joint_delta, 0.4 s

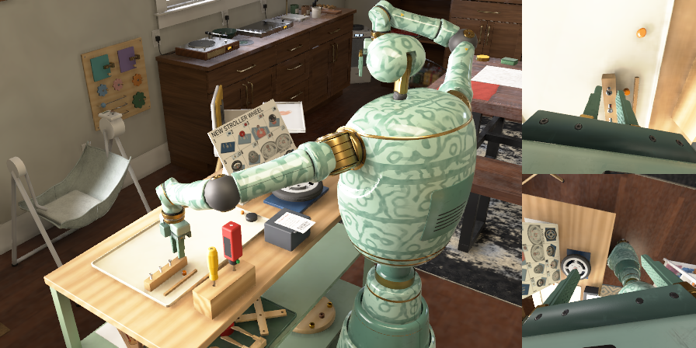R joints 141 54 -108 101 -110 133 -135, 408 -300 449, 0 0 -100, -74 -67 0, 110. L joints 62 79 -80 81 110 -79 -64, 389 567 63, -1 1 -100, -100 -3 1, 26. Torso joints 388. Base. Camera -869 1116 1050, 72 -50 -47, -58 -81 -3

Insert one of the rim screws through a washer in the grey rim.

L497499499500497506499500 B500500500
